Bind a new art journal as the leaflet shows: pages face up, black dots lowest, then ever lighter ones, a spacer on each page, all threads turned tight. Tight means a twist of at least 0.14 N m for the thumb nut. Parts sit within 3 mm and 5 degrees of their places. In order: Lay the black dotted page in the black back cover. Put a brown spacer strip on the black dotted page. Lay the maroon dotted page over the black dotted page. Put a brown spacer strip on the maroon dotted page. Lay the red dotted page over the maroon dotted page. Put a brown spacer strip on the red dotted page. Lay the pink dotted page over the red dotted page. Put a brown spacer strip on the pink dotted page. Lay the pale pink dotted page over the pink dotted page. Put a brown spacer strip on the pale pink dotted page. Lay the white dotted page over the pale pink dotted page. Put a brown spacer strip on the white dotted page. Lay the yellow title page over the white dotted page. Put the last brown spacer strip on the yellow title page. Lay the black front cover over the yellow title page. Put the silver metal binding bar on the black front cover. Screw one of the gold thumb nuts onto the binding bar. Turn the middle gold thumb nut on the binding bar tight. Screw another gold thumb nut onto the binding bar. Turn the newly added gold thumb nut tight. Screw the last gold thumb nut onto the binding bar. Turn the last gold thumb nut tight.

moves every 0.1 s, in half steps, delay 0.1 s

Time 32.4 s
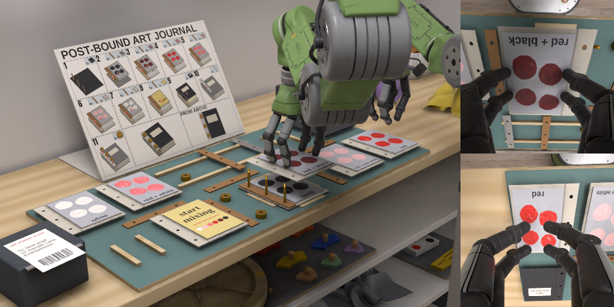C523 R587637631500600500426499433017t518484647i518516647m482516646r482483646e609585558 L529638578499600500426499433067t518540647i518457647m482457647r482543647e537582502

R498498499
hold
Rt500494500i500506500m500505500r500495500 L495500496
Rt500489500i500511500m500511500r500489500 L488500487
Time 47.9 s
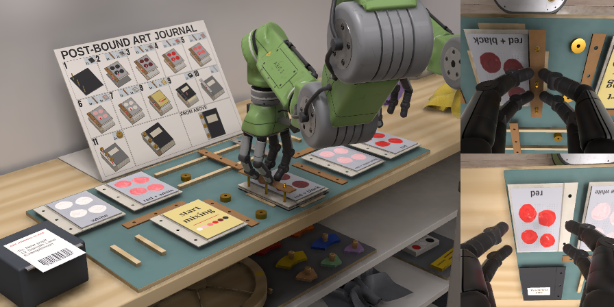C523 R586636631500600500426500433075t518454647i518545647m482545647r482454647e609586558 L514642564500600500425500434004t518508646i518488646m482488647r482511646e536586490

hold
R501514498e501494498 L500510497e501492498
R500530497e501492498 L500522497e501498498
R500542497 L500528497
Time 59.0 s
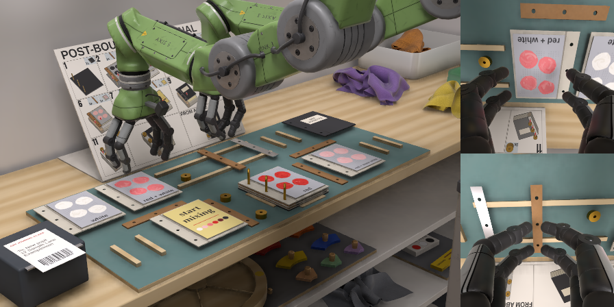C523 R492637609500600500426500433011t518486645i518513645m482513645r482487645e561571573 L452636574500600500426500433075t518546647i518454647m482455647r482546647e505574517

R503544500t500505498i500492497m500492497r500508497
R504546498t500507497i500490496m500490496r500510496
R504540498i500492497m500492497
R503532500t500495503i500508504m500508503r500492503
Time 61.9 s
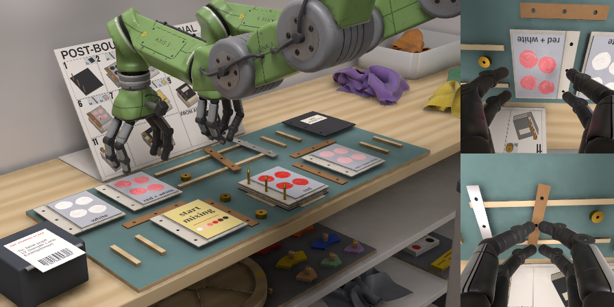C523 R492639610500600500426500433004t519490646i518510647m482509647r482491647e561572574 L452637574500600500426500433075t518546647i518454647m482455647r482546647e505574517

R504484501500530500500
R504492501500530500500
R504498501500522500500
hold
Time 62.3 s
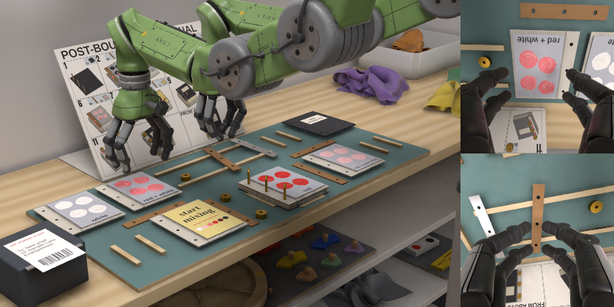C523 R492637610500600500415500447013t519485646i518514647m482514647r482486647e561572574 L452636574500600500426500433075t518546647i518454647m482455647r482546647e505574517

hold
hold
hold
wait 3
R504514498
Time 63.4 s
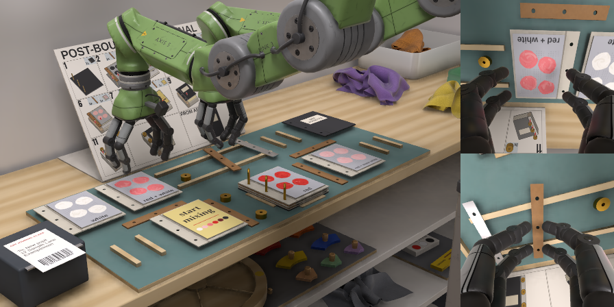C523 R492642610500600500412500452013t519485646i518514647m482514647r482486647e561572574 L452637574500600500426500433075t518546647i518454647m482455647r482546647e505574517

R501534498
R503520500
R504512498
hold
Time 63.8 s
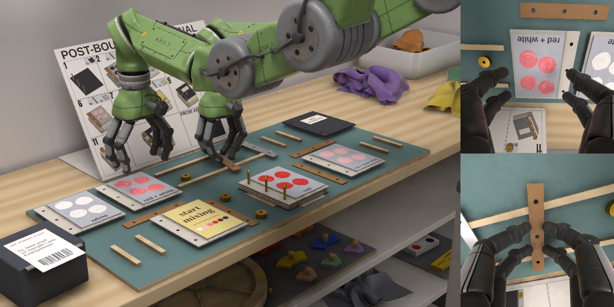C523 R492650610500600500412500452013t519485646i518514647m482514647r482486647e559573574 L452637574500600500426500433075t518546647i518454647m482455647r482546647e505574517

R504502498
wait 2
Rt500503500i500496499m500496499r500505499
Rt500506498i500491497m500492497r500509497
R504498498
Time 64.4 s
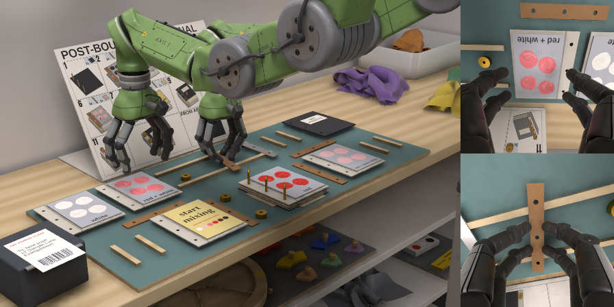C523 R492650610500600500412500452013t519486646i518514646m482514646r482486647e560573574 L452637574500600500426500433075t518546647i518454647m482455647r482546647e505574517

R504492498t500505498i500492497m500492497r500509497
R504480498t500503499i500492497m500491497r500509497
R503464500t500504498i500491496m500490496r500511495
R503450500t500505498i500490496m500489496r500513495
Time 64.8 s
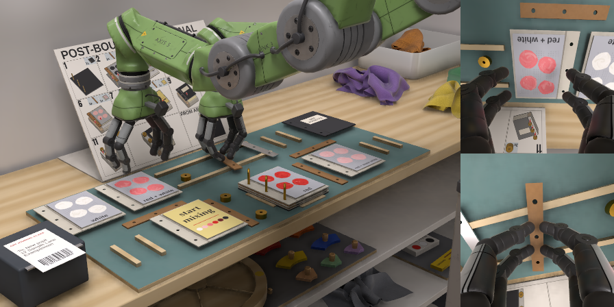C523 R492648610500600500412500452005t519490645i518511645m482511645r482488646e560573574 L452637574500600500426500433075t518546647i518454647m482455647r482546647e505574517

R503440500t500506497i500489495
R507446492500498500500
R514466480m500489495r500513494
R528482458498494499500
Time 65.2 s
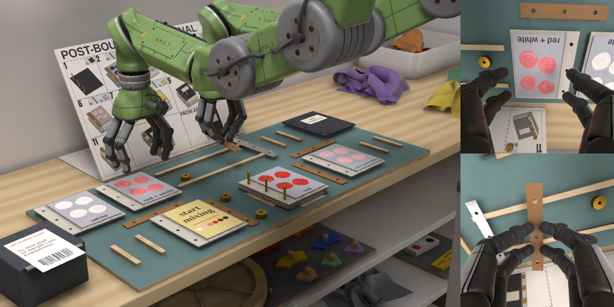C523 R492638610499600500412500452005t519490645i518510645m482511646r482487647e562573573 L452636574500600500426500433075t518546647i518454647m482455647r482546647e505574517

R544484430498490499500t500506498
R556484411500486500500
R561488405500486500500
R561496405500486497500
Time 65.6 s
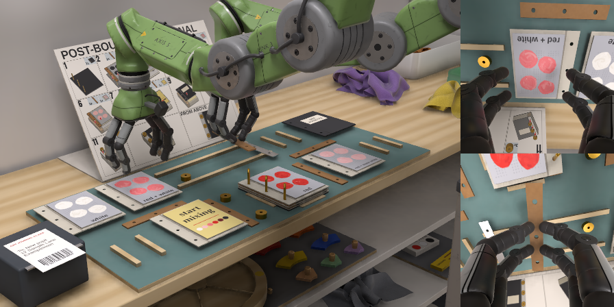C523 R500634597499600500416499446005t519490645i518510645m482511646r482487647e571579565 L452637574500600500426500433075t518546647i518454647m482455647r482546647e505574517

R559504406500486497500
R558512405498486499500
R558520405498486499500
R551520420498488499500
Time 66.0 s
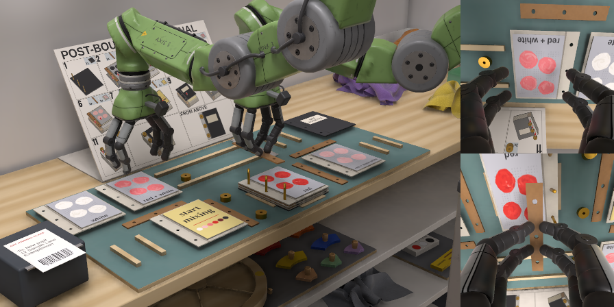C523 R512634578499600501421500438005t519490645i518510645m482510646r482487647e586585555 L452637574500600500426500433075t518546647i518454647m482455647r482546647e505574517

R538516443498492499500
R522510469498496499500
R510506485
hold
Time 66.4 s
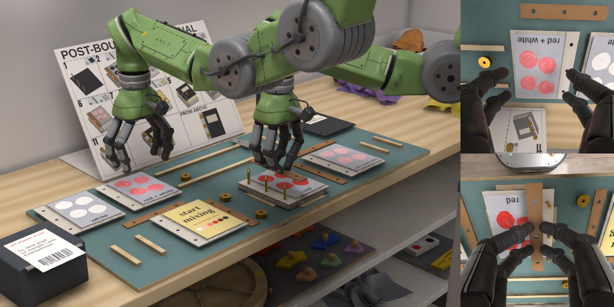C523 R520638565499600501425500433005t519490646i518510645m482511646r482487647e595588550 L452636573500600500426500433075t518546647i518454647m482455647r482546647e505574517

hold
hold
R489498498
R477500496
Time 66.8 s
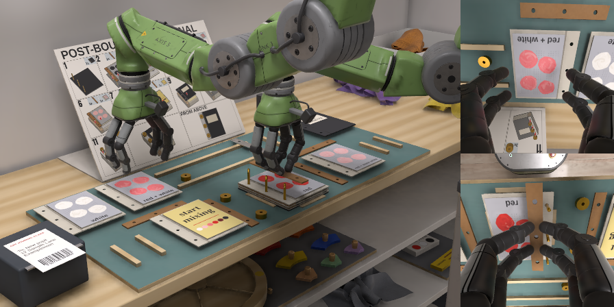C523 R520638565500600500425500433005t519490646i518510645m482511646r482487647e595588550 L452637574500600500426500433075t518546647i518454647m482455647r482546647e505574517

R473500495
R478502495
R487502497
R496502499
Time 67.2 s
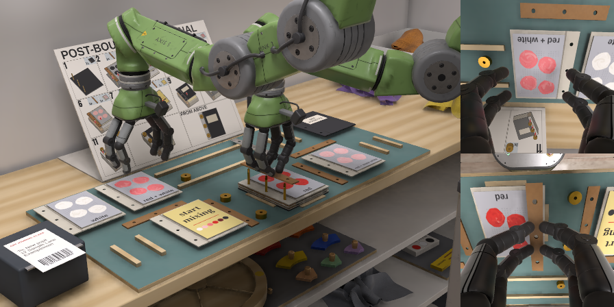C523 R515638564500600500425500433005t519490646i518510645m482510646r482487647e590588551 L452637574500600500426500433075t518546647i518454647m482455647r482546647e505574517

hold
R503502500
R503506500
R502508501
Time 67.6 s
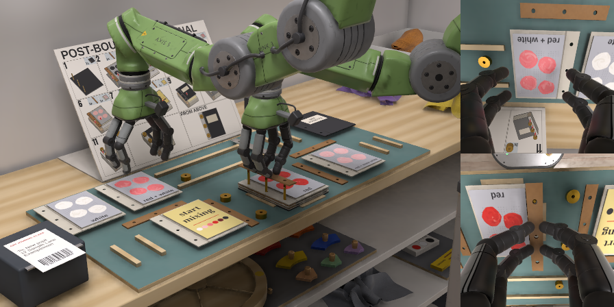C523 R514639564500600500425500433005t519490646i518510645m482510646r482487647e589588551 L452636574500600500426500433075t518546647i518454647m482455647r482546647e505574517

R500510500
R501512498
R504512498
R503508500
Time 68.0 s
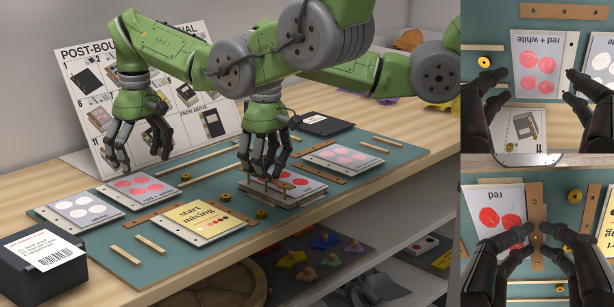C523 R514641564500600500425500433005t519490646i518510645m482510646r482487647e590588551 L452637574500600500426500433075t518546647i518454647m482455647r482546647e505574517

hold
hold
hold
R503502500
R504498498
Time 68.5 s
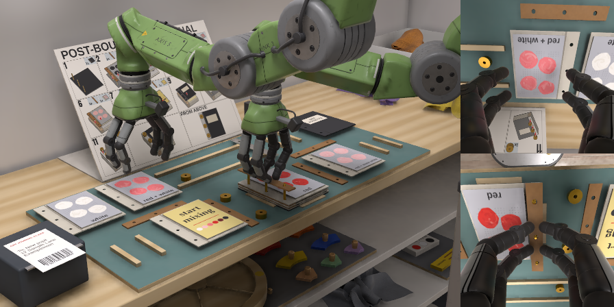C523 R514642564499600500425500433005t519490646i518510645m482510646r482487646e590589551 L452636574500600500426500433075t518546647i518454647m482455647r482546647e505574517

R506496500
R504496501
R503496500500502500500
R503500500
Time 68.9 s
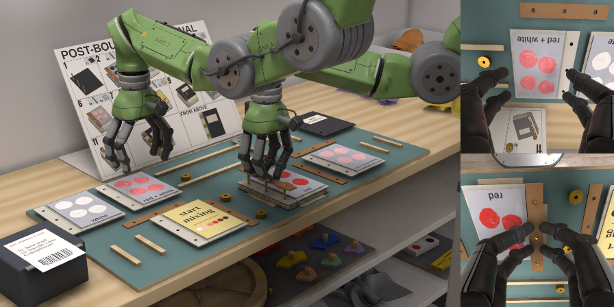C523 R514641564500600500425500433005t519489646i518510645m482510646r482487646e590589551 L452637574500600500426500433075t518546647i518454647m482455647r482546647e505574517

R503504500
R503506500
R503506500
R503506500
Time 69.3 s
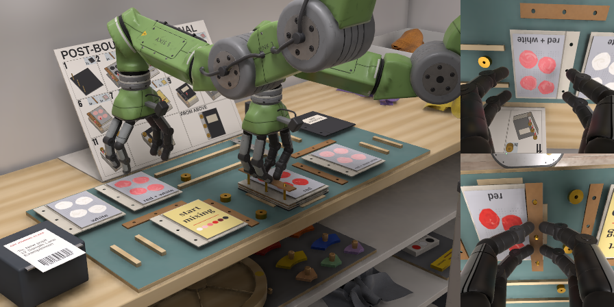C523 R514642564500600500425500434005t519489646i518510645m482510645r482487646e590589551 L452636574500600500426500433075t518546647i518454647m482455647r482546647e505574517

hold
Ri500491496
Rm500490496
hold
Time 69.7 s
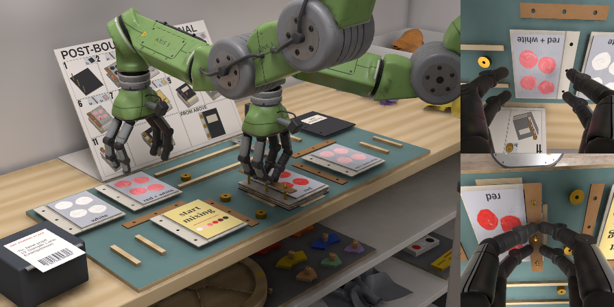C523 R514643564500600500425500434000t519495644i518509645m482510645r482486647e590589551 L452637574500600500426500433075t518546647i518454647m482455647r482546647e505574517

Ri500491496
hold
R503502500 L503502500
R503510500 L503516500
R503518500 L501532498
R503522500 L500544500
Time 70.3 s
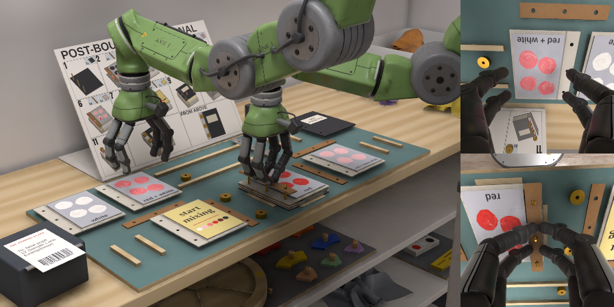C523 R514643564500600500425500434000t519495644i518509645m482510645r482486647e590589551 L452638574500600500426500433075t518546647i518454647m482455647r482546647e505574517

R502520501 L500544500
R503514500 L503538500
R503506500 L503528500
L504518498
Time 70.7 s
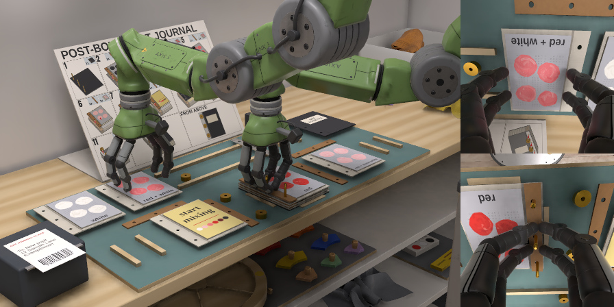C523 R514648564500600500425500434000t519495644i518509645m482510645r482486647e590590551 L452647574500600500426500433075t518546647i518454647m482455647r482546647e504576518

L504510498
hold
Li500500499
Lt500500499
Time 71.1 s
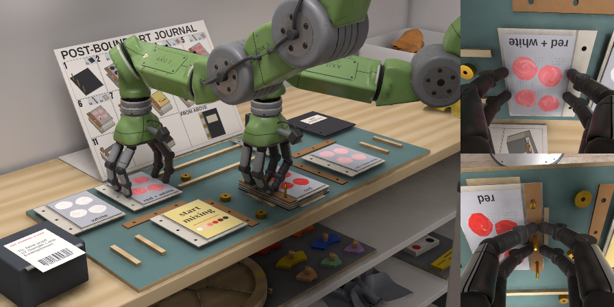C523 R514648564500600500425500434000t519495644i518509645m482510645r482486647e590590551 L452649574500600500426500433076t518546647i518454647m482454647r482546647e504576518

Lm500499500
Rt500500499i500491497m500491496 Lt500497500i500504500m500504500r500496500
Rt500496501i500497499m500496498r500508497 Lt500491500i500510500m500510500r500490500
Rt500490502i500505501m500505500r500500499 Lt500488500i500513500m500512500r500488500
Rt500487503i500510502m500509501r500495500 Lt500498500i500504500m500503500r500497500
Ri500511501m500510501r500494500 Lt500493499i500513499m500512499r500487499
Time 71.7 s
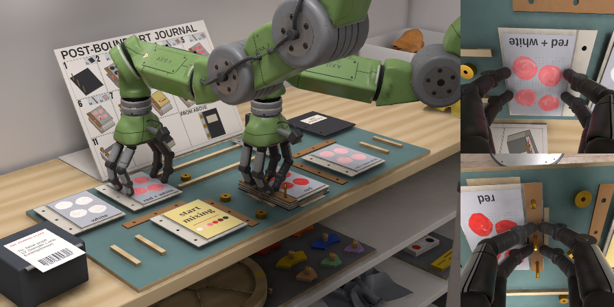C523 R514648564500600500425500434003t519491644i518510645m482510645r482487646e590590551 L452649574500600500426500433067t518541647i518458646m482458647r482543647e504576518

Ri500507501m500507501 Lt500486498i500523497m500522497r500477497
Lt500483497i500527495m500527495r500472495
Rt500497501m500501500r500497500
R503498500r500497501
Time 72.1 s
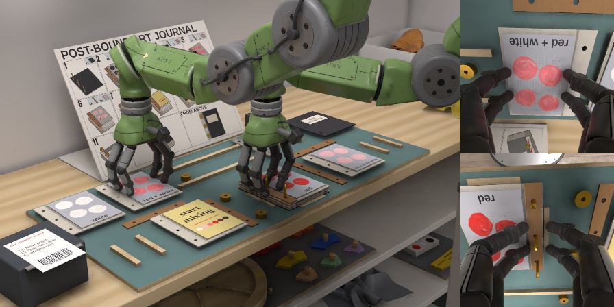C523 R514648564500600500425500434022t519482646i518519646m482520646r482482646e590590551 L452649574500600500426500433067t518541647i518458646m482458647r482543647e504576518

R503492500t500497501
R500482500m500499500 L501502498
R500468500t499500500r500501500 L503494497
R500460500t500501500r500501500 L503484497
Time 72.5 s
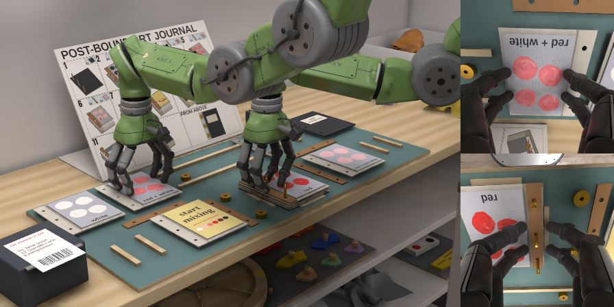C523 R514645564500600500425500434024t519479647i518519647m482519646r482480647e590590551 L452649574500600500426500433067t518541647i518458646m482458647r482543647e504576518

R501460498 L503468500
R506464502 L507460501
R518474513 L523458501
R536480531 L550462500
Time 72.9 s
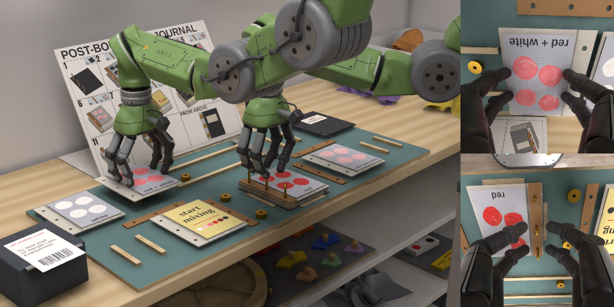C523 R515638565500600500425500434023t519480647i518519647m482519646r482481647e590588551 L452643574500600500426500433067t518541647i518458646m482458647r482543647e505576517

R566482559 L590464506
R589478581 L620468508
R600482589 L635472508
R599488590501498498500 L637476506
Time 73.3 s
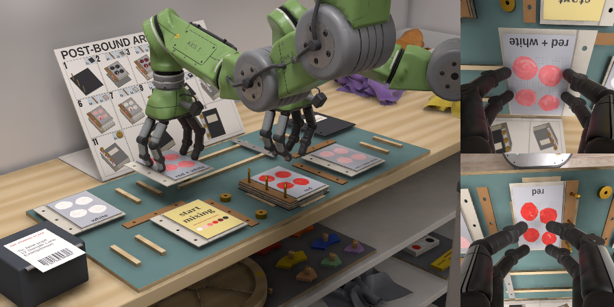C523 R529634578499600500425499434023t519481647i518519647m482519646r482481647e598588551 L471636575499600501426500433067t518541647i518458646m482458647r482543647e515578512

R599498590 L635484508
R596506590 L633494508
R596514590 L633504508
R590518582 L634510507
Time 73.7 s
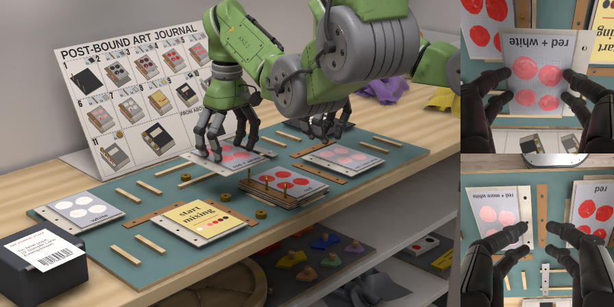C523 R549633596499600499426499433023t519481647i518519647m482519646r482481647e608587550 L499633577499600500426499433067t518541647i518458646m482458647r482543647e527579506

R569516561 L634514507500498497500e536508483
R543512536 L624516506e530508489
R518506516 L594516504e521506494
L557510501e511502499
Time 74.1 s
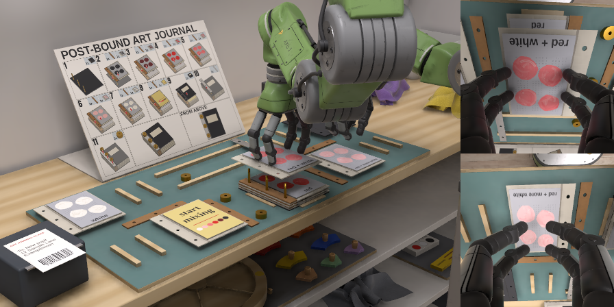C523 R561636608499600500425499433023t519481647i518519647m482519646r482481647e610588549 L524636578499600500426499432067t518541647i518458646m482458647r482543647e535581502

L525504498e504500501
Le502500501
L501500498
hold
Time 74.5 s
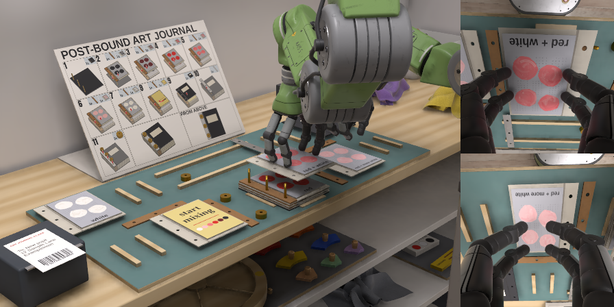C523 R561637608500600500425500433023t519481647i518519647m482519646r482481647e610588550 L529637578500600500426500432067t518541647i518458646m482458647r482543647e537581502

hold
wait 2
R498500499
hold
hold
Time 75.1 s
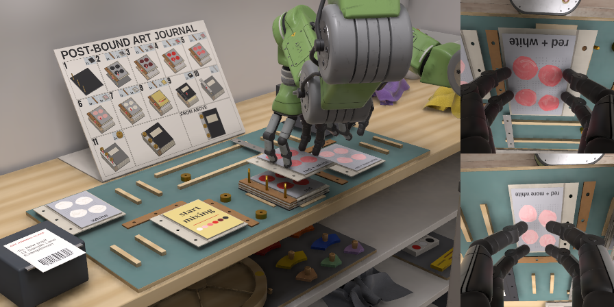C523 R561637608500600500425500433023t519481647i518519647m482519646r482481647e610588550 L529637578500600500426500432067t518541647i518458646m482458647r482543647e537581502

Rt500499500i500501500m500502500r500499500 L492498491
Rt500494500i500507500m500507500r500493500 L485498484
Rt500488500i500512500m500513500r500488500 L482500482
Rt500484500i500516500m500517500r500483500 L483502483
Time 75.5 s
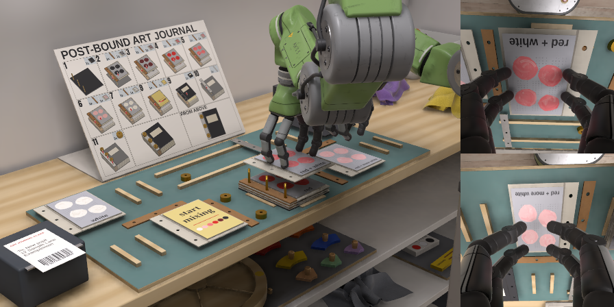C523 R561637608500600500425500433030t519477647i518522647m482522646r482478647e610588550 L527637577500600500426500432067t518541647i518458646m482458647r482543647e536581500

Rt500482500i500518500m500518500r500482500 L489504488
Rt500484500i500517500m500516500r500483500
Rt500490500m500511500 L500502497
Ri500506500 L501504498
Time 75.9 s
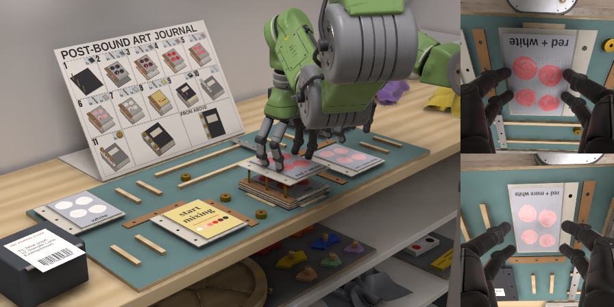C523 R561637608500600500425500433070t519457647i518542647m482542647r482458647e610588550 L525638575500600500426500432067t518541647i518458646m482458647r482543647e536582499

L501506498
L501508498
L500510497
L501514498
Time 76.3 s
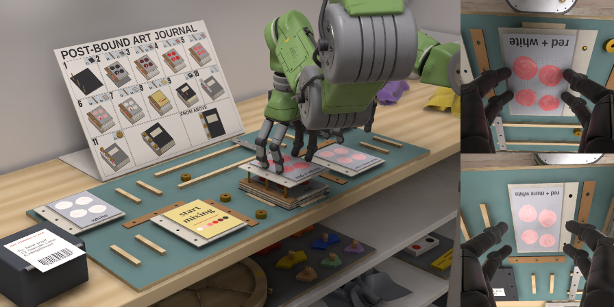C523 R561637608500600500425500433076t519454647i518546647m482546647r482454647e610588550 L525639575500600500426500432067t518541646i518458646m482458647r482543647e536582499

L500512500
L501508498
hold
hold
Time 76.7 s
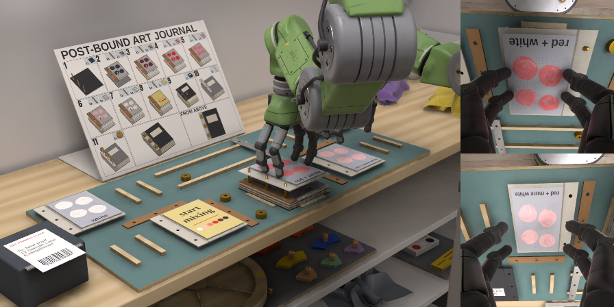C523 R561637608500600500425500433076t519454647i518546647m482546647r482454647e610588550 L525641575500600500426499432067t518541646i518458646m482458647r482543647e536582499

hold
L501498498
L501494498
L503494497
L503494497
hold
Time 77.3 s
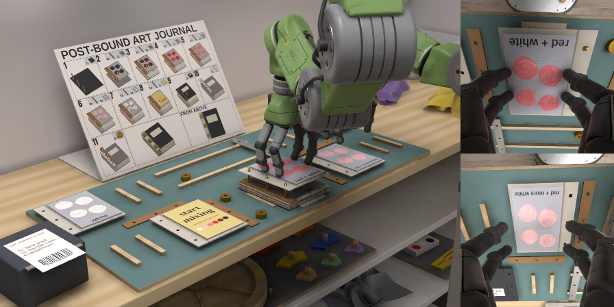C523 R561637608500600500425500433076t519454647i518546647m482546647r482454647e610588550 L525641575500600500426500432067t518541646i518458646m482458647r482543647e536582498

L501500498
L501504498
L501506498
L501506498
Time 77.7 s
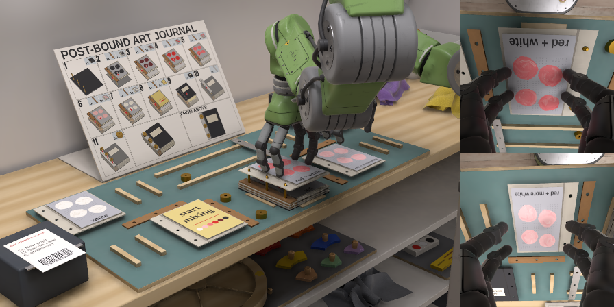C523 R561637608500600500425500433076t519454647i518546647m482546647r482454647e610588550 L525641575500600500426500432067t518541646i518458646m482458647r482543647e536582498

hold
hold
L500506497
hold
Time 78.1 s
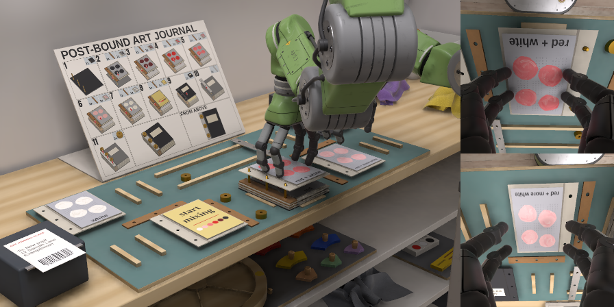C523 R561637608500600500425500433076t519454647i518546647m482546647r482454647e610588550 L525641575499600500426499432067t518541646i518458646m482458647r482543647e536582499

L500500497
L501494498
L501492498
hold
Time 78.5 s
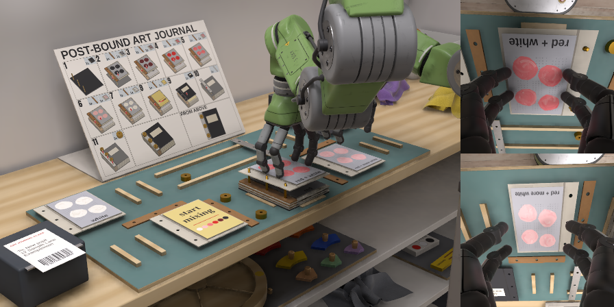C523 R561637608500600500425500433076t519454647i518546647m482546647r482454647e610588550 L525641575500600500426499432067t518541646i518458646m482458647r482543647e536582498

L500496497
L500500497
L501504498
L501508498
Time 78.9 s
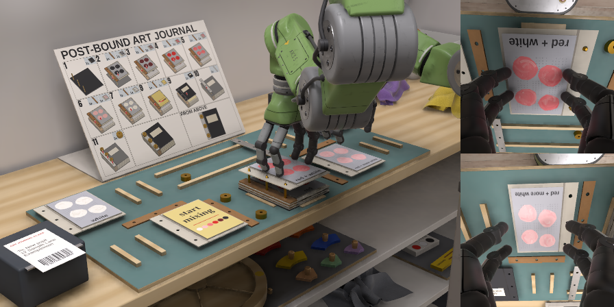C523 R561637608500600500425500433076t519454647i518546647m482546647r482454647e610588550 L525641574500600500426500432067t518541646i518458646m482458647r482543647e536582498

hold
L500504497
hold
hold
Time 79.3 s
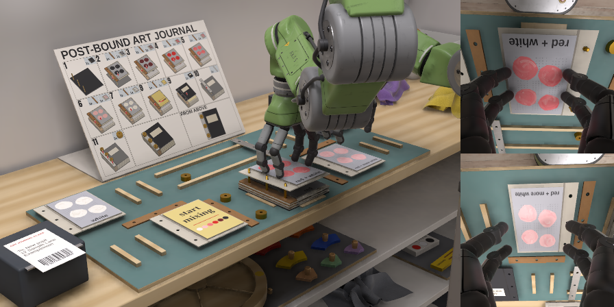C523 R561637608500600500425500433076t519454647i518546647m482546647r482454647e610588550 L525642575500600500426499432067t518541646i518458646m482458647r482543647e536582498

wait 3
L501498498
L501494498
L500492497
hold
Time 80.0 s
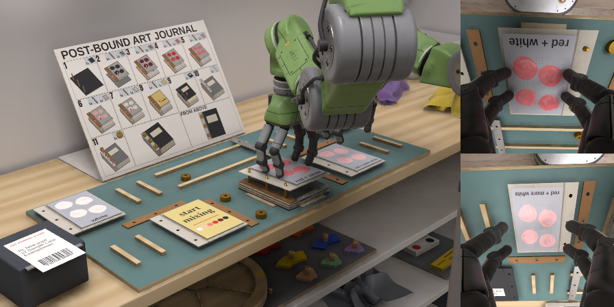C523 R561637608500600500425500433076t519454647i518546647m482546647r482454647e610588550 L525641575500600500426500432067t518541646i518458646m482458647r482543647e536582499

hold
L501500498
L501504498
L500506500
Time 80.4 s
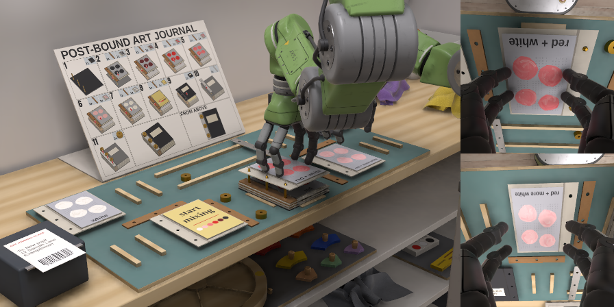C523 R561637608500600500425500433076t519454647i518546647m482546647r482454647e610588550 L525641574500600500426500432067t518541646i518458646m482458647r482543647e536582498

L500506500
hold
hold
L501510498
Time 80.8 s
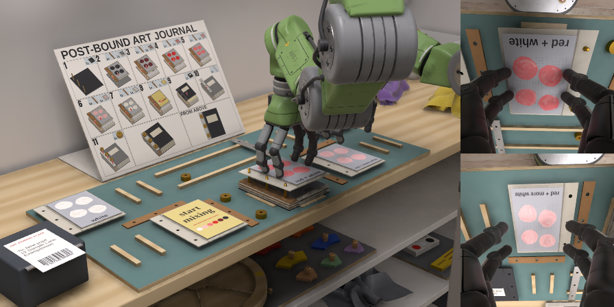C523 R561637608500600500425500433076t519454647i518546647m482546647r482454647e610588550 L525642575500600500427499432067t518541646i518458646m482458647r482543647e536582499

L500518497
L501522498
L503520500m500503500
L504512501
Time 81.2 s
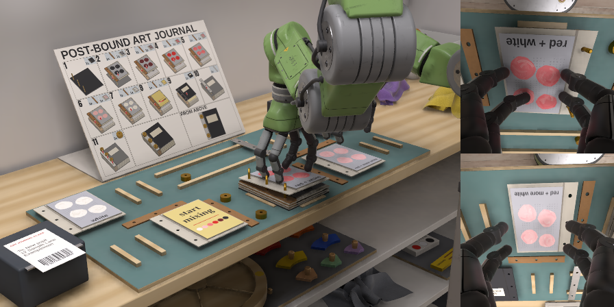C523 R561637608500600500425500433076t519454647i518546647m482546647r482454647e610588550 L525645574499600499427499432067t518538646i518455647m482484642r482540647e536583499

L506508500
L504504501
hold
hold
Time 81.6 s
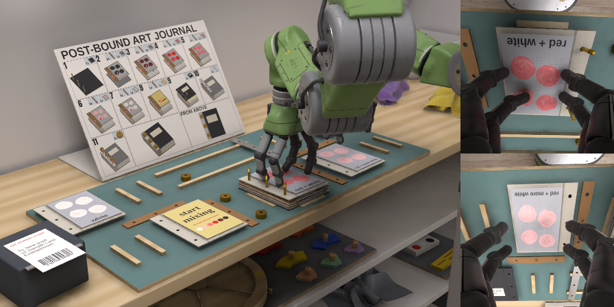C523 R561637608500600500425500433076t519454647i518546647m482546647r482454647e610588550 L525646574499600500427499432067t518538646i518455647m482482643r482540647e536584498

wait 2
Lt500488498i500527495m500497500r500479496
L504500501t500498500i500515499m500486503r500491499
Lt500508501i500501500m500473504r500504500
L504498501t500511501i500495500m500472503r500509500
L503492500t500512500i500493500m500480501r500510500
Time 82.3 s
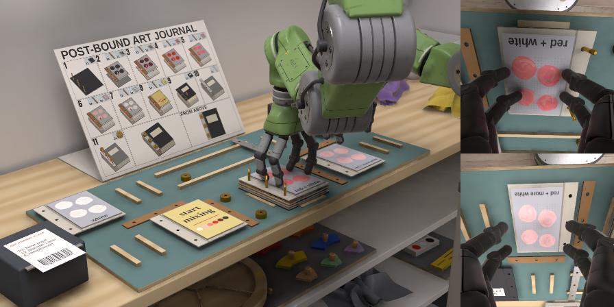C523 R561637608500600500425500433076t519454647i518546647m482546647r482454647e610588550 L525646575500600500426500432068t518541647i518457647m482465647r482542647e536584498

L503484497t500506500i500494500m500489500
L501476496r500503500
L500472497m500499500
L498468499r500499500
